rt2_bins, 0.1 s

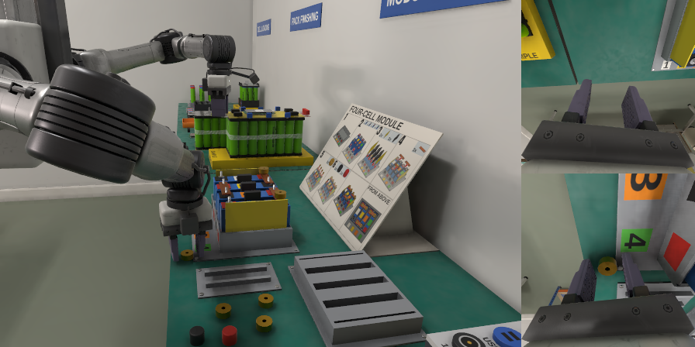R 372 -217 772, 0 0 -100, 98 21 0, 40. L 460 200 989, 0 0 -100, -20 -98 0, 46. Base. Camera 413 -902 1164, 15 94 -32, 99 -15 2

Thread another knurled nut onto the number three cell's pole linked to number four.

0 128 128 128 128 128 128 212 128 128 128 128 128 128 130 128 128 128
